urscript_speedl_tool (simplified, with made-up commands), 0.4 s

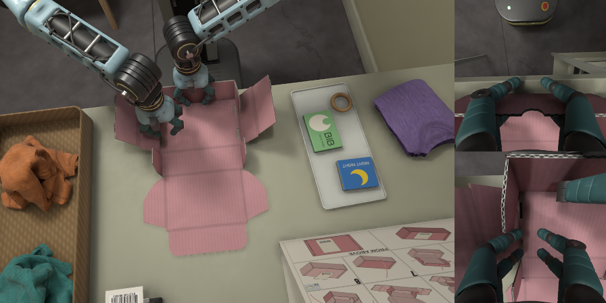R -175 686 307, 0 100 0, 99 0 12, 21, tips 18 -19 131, 19 19 131, -19 19 131, -19 -19 131. L -102 709 407, 0 100 -2, 100 0 9, 30, tips 19 23 131, 19 -23 131, -19 -23 131, -19 23 132. Base. Camera 1507, -2 94 33, 100 2 0

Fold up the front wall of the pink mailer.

right: speedl(in_tool([-0.011, 0.010, 0.006, 0.00, 0.00, -0.11]), a=5)
right: rq_move(204)
right: set_thumb([0.000, 0.000, 0.000])
right: set_index([0.000, 0.000, 0.000])
right: set_middle([0.000, 0.000, 0.000])
right: set_ring([0.000, 0.000, 0.000])
left: speedl(in_tool([-0.002, 0.000, -0.003, 0.00, 0.00, 0.00]), a=5)
left: rq_move(189)
left: set_thumb([0.000, -0.003, 0.000])
left: set_index([0.000, 0.000, 0.000])
left: set_middle([0.000, 0.005, -0.003])
left: set_ring([0.000, 0.003, 0.000])
set_base([0.000, 0.000, 0.000])
